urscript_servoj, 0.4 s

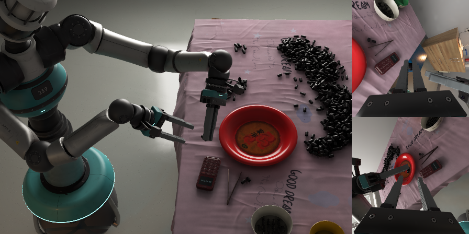R joints 66 -5 -55 81 -129 70 78, 478 238 205, 35 66 -66, -1 -71 -71, 40. L joints 42 43 -1 76 -98 93 15, 518 292 178, 43 -63 -64, 1 -71 70, 9. Torso joints 83. Camera 1311 -388 1510, -53 38 -76, 64 76 -6
servoj([1.1518, -0.0802, -0.9670, 1.4147, -2.2560, 1.2261, 1.3607]) # right
rq_move(128) # right
servoj([0.7358, 0.7545, -0.0236, 1.3343, -1.7140, 1.6282, 0.2698]) # left
rq_move(225) # left
set_torso([0.083])

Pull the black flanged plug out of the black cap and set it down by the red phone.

servoj([1.1571, -0.1361, -0.9865, 1.3185, -2.2562, 1.1815, 1.3180]) # right
rq_move(185) # right
rq_move(255) # left
